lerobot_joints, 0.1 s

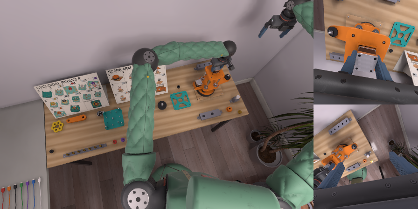R joints 118 41 -118 71 112 -87 21, 945 -407 518, 0 0 -100, 5 -100 0, 110. L joints 103 7 -112 79 -74 72 87, 834 -158 307, 0 0 -100, -33 94 0, 42. Torso joints 790. Base. Camera 170 178 1329, 35 3 -94, 8 -100 0
{"right_j1.pos": 117.5, "right_j2.pos": 41.3, "right_j3.pos": -118.5, "right_j4.pos": 71.1, "right_j5.pos": 111.7, "right_j6.pos": -87.4, "right_j7.pos": 21.3, "right_grip.pos": 100, "left_j1.pos": 102.8, "left_j2.pos": 6.9, "left_j3.pos": -112.5, "left_j4.pos": 79.3, "left_j5.pos": -73.6, "left_j6.pos": 72.2, "left_j7.pos": 86.9, "left_grip.pos": 38, "t1.pos": 789.8, "forward.pos": 0.0, "left.pos": 0.0, "turn_left.pos": 0.0}

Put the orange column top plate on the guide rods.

{"right_j1.pos": 117.6, "right_j2.pos": 41.3, "right_j3.pos": -118.5, "right_j4.pos": 71.2, "right_j5.pos": 111.7, "right_j6.pos": -87.4, "right_j7.pos": 21.3, "right_grip.pos": 100, "left_j1.pos": 103.3, "left_j2.pos": 7.1, "left_j3.pos": -112.2, "left_j4.pos": 79.5, "left_j5.pos": -73.3, "left_j6.pos": 72.7, "left_j7.pos": 86.9, "left_grip.pos": 29, "t1.pos": 789.8, "forward.pos": 0.0, "left.pos": 0.0, "turn_left.pos": 0.0}
